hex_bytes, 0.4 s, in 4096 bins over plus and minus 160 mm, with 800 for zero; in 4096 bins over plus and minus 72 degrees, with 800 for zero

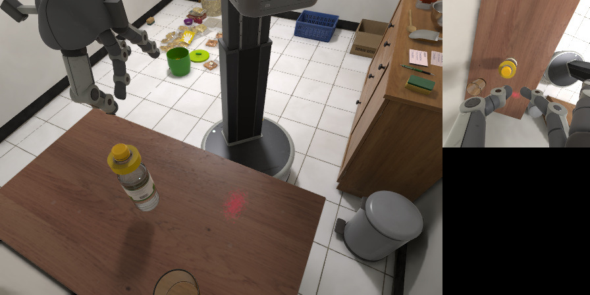R -195 282 346, -1 100 -3, 18 3 98, 15, tips 0 -20 176, 30 125 157, 0 18 178, -30 124 157. Camera 1552, -3 78 63, 100 4 0

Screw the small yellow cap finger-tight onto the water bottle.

7F28297DF800800800E56800800800800800800800800800800800800
